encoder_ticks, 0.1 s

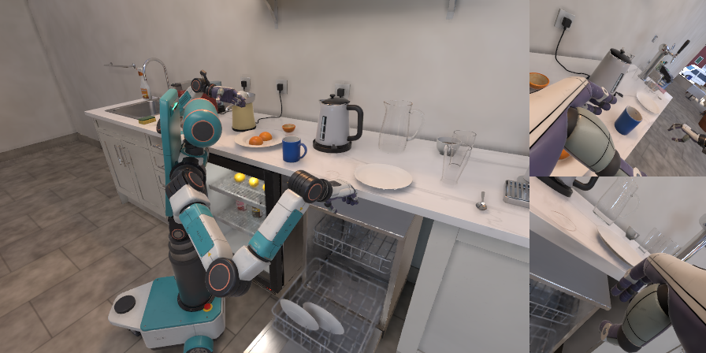R joints 53 59 -2 111 79 -74 -2, 595 -317 723, 33 19 -93, 81 45 38, 38, tips 15 21 122, 21 74 123, 4 74 123, -13 74 119, -28 76 107. L joints 108 123 -35 133 151 -57 67, 281 250 953, 20 -92 -33, -97 -22 3, 93, tips 15 10 122, 21 -103 119, 4 -105 123, -13 -106 119, -28 -102 98. Torso joints 166. Camera 286 -1034 1232, 9 88 -47, 99 -12 -5
2646,2722,2020,3306,2942,1205,2027,38,15,21,122,21,74,123,4,74,123,-13,74,119,-28,76,107,3275,3453,1651,3563,3763,1400,2816,93,15,10,122,21,-103,119,4,-105,123,-13,-106,119,-28,-102,98,166

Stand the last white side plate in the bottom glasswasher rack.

2790,2702,1950,3276,2904,1158,2092,37,15,21,122,21,73,123,4,74,123,-13,74,119,-28,76,108,3275,3452,1651,3563,3764,1399,2815,93,15,10,122,21,-103,119,4,-105,123,-13,-106,119,-28,-102,98,166
